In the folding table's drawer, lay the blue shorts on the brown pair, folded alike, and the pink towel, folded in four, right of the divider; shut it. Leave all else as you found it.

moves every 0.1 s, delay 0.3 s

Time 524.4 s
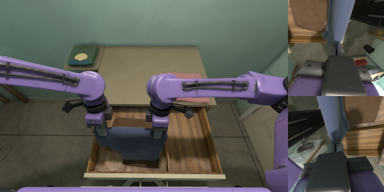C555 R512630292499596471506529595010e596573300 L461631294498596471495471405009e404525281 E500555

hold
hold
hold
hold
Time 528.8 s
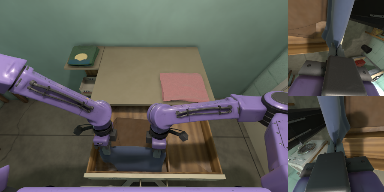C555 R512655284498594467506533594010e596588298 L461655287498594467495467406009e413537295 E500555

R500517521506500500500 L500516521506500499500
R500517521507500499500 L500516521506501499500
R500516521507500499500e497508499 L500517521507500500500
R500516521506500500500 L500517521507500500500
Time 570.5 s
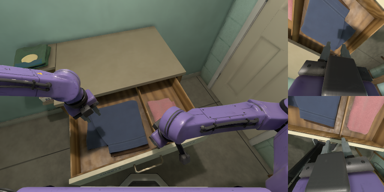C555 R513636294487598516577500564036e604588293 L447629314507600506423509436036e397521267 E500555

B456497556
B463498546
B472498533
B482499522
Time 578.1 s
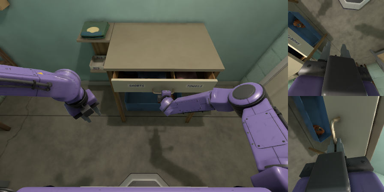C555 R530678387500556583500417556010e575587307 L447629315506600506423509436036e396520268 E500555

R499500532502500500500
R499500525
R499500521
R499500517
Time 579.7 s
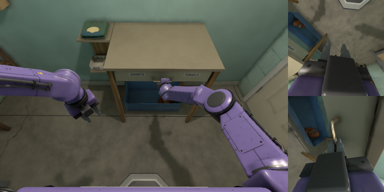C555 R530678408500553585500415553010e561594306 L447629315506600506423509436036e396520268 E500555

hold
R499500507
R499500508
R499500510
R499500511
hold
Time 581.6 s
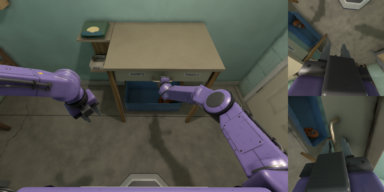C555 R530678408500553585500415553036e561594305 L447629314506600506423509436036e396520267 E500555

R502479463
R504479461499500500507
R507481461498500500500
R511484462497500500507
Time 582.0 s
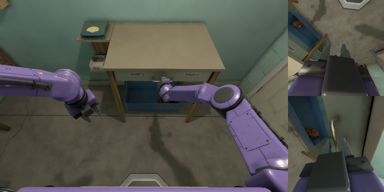C555 R531673399501553585500415553036e569587307 L447629314506600506423509436036e396520267 E500555

R515487462496500500500
R519489462496500500506e535481491
R521490462495500500500
R521490462495500500507
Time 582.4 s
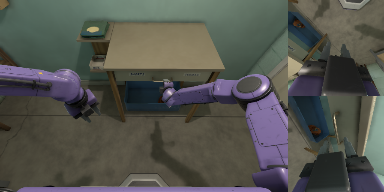C555 R534668387500556583500417556050e580577306 L447629314506600506423509436036e397520267 E500555

R520490461495500500500
R520490461495500500506
R521490461495500500500
R521490462495500500507
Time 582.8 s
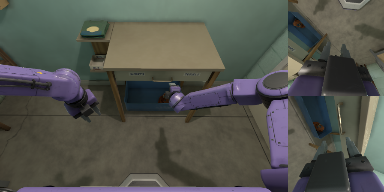C555 R541664374500560580500420560063e592570302 L447628314506600506423509436036e396520267 E500555

R521490461495500500500
R519491463496500500500
R513494474497500500500
R507497487
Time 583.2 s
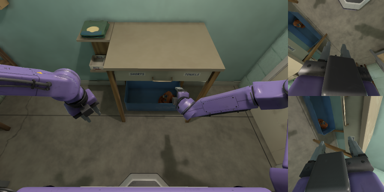C555 R548660361500565576500424565076e602564296 L447628314506600506423509436036e396520267 E500555

L499500500
hold
hold
hold
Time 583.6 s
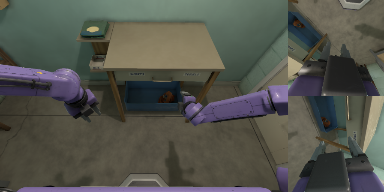C555 R551659354500567574500426567076e606562292 L447628314506600506423509436036e396520267 E500555

hold
hold
R501500501
hold
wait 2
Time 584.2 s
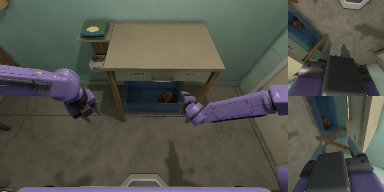C555 R552659354500567574500426567076e606562292 L447628314506600506423509436036e396520267 E500555

hold
hold
hold
hold
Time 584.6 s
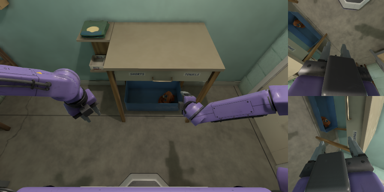C555 R552659355500567574500426567076e606562292 L447628314506600506423509436036e396520267 E500555

hold
hold
hold
hold
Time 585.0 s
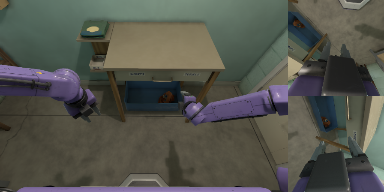C555 R552659355500567574500426567076e607562292 L447628314506600506423509436036e396520267 E500555

hold
hold
hold
hold
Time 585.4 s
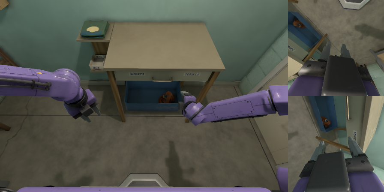C555 R552659355500567574500426567076e607562292 L447628314506600506423509436036e396520267 E500555

done
